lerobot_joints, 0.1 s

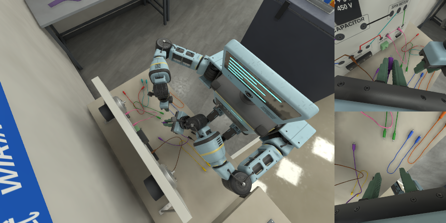R joints 123 67 -91 124 107 -94 98, 373 -283 233, -12 9 -99, -64 -77 0, 44. L joints 112 4 -77 103 57 -70 50, 460 -176 312, 45 -59 -67, -79 -61 0, 11. Torso joints 443. Base. Camera 606 41 1133, -22 -30 -93, -80 60 -1
{"right_j1.pos": 123.1, "right_j2.pos": 66.6, "right_j3.pos": -91.1, "right_j4.pos": 123.9, "right_j5.pos": 107.1, "right_j6.pos": -93.9, "right_j7.pos": 98.4, "right_grip.pos": 40, "left_j1.pos": 112.2, "left_j2.pos": 4.2, "left_j3.pos": -77.4, "left_j4.pos": 103.4, "left_j5.pos": 57.4, "left_j6.pos": -69.6, "left_j7.pos": 50.1, "left_grip.pos": 10, "t1.pos": 443.3, "forward.pos": 0.0, "left.pos": 0.0, "turn_left.pos": 0.0}

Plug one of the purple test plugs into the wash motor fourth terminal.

{"right_j1.pos": 121.0, "right_j2.pos": 67.4, "right_j3.pos": -91.5, "right_j4.pos": 121.1, "right_j5.pos": 111.4, "right_j6.pos": -91.3, "right_j7.pos": 101.2, "right_grip.pos": 40, "left_j1.pos": 117.4, "left_j2.pos": 1.4, "left_j3.pos": -74.1, "left_j4.pos": 98.2, "left_j5.pos": 59.5, "left_j6.pos": -75.4, "left_j7.pos": 53.1, "left_grip.pos": 0, "t1.pos": 444.8, "forward.pos": 0.0, "left.pos": -0.1, "turn_left.pos": 0.0}
